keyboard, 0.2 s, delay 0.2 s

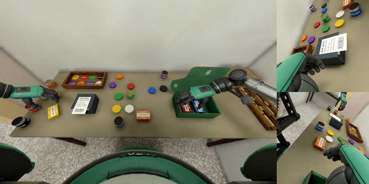R 270 438 234, -14 98 -14, -99 -14 5, 96, tips 15 -12 123, 21 106 124, 4 106 125, -12 107 122, -28 105 102. L -484 435 248, -1 100 0, -85 -1 -53, 66, tips 15 -6 125, 21 -87 126, 4 -88 126, -12 -88 121, -27 -90 109. Base. Head 0 49. Camera 1346, 0 80 60, 100 0 0

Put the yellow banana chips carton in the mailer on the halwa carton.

B 0 14 0.0
